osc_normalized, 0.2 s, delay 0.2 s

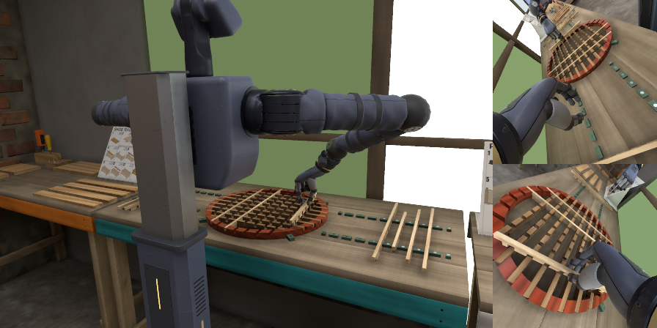R 421 -148 841, -2 0 -100, -1 100 0, 4, tips 15 37 124, 25 55 126, 7 56 125, -10 40 62, -20 38 55. L 450 400 913, 0 0 -100, 0 100 0, 24, tips 14 -27 124, 24 -66 126, 6 -66 125, -9 -40 66, -22 -39 59. Base. Camera -693 -573 1269, 83 50 -23, 50 -86 -4

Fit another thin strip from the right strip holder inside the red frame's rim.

[0.002, 0.000, -0.014, 0.008, 0.019, -0.056, 0.99, 0.000, 0.000, 0.000, 0.000, 0.000, 0.000, 0.000, 0.000, 0.000, 0.000, 0.000, 0.000, 0.000, 0.000, 0.000, 0.000, 0.000, 0.000, 0.000, 0.000, 0.000, 0.50, 0.000, 0.000, 0.000, 0.000, 0.000, 0.000, 0.000, 0.000, 0.000, 0.000, 0.000, 0.000, 0.000, 0.000, 0.000, 0.000, 0.000, 0.000]
